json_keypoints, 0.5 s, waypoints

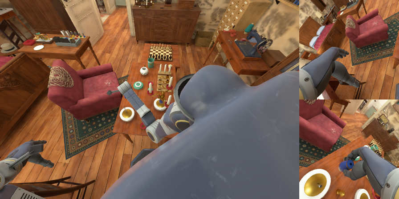R 554 -250 206, 0 -1 -100, 89 -46 1, 30, tips 15 24 124, 24 69 126, 6 69 125, -10 43 56, -22 42 51. L 421 240 385, 0 0 -100, -100 0 0, 96, tips 15 12 123, 21 -106 124, 4 -106 125, -13 -107 122, -28 -104 102. Base. Head -45 57. Camera 83 -49 872, 38 -38 -84, -71 -71 0
{"right": {"points": [553.8, -249.3, 326.4, 532.0, -238.6, 206.2, 576.4, -261.7, 206.6], "thumb": [15.1, 24.3, 124.0], "index": [24.0, 69.3, 125.7], "middle": [6.0, 69.4, 125.0], "ring": [-9.8, 43.1, 55.8], "little": [-21.8, 41.9, 51.1]}, "left": {"points": [420.9, 240.2, 505.4, 362.6, 240.1, 385.6, 478.6, 240.0, 385.3], "thumb": [15.1, 12.0, 123.1], "index": [21.1, -105.7, 124.2], "middle": [4.0, -106.2, 125.3], "ring": [-12.5, -106.9, 121.5], "little": [-28.1, -104.4, 102.2]}, "base": [0.0, 0.0, 0.000], "head": [-0.785, 1.001]}

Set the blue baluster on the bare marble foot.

{"right": {"points": [507.3, -182.0, 359.5, 490.3, -177.0, 239.5, 524.4, -186.1, 239.5], "thumb": [17.0, 43.8, 118.9], "index": [22.5, 58.6, 123.2], "middle": [5.9, 60.6, 122.6], "ring": [-9.9, 43.3, 55.6], "little": [-21.1, 41.0, 51.8]}, "left": {"points": [420.6, 240.3, 505.4, 362.5, 240.1, 385.5, 478.5, 240.1, 385.4]}, "base": [-0.1, 0.0, 0.000]}
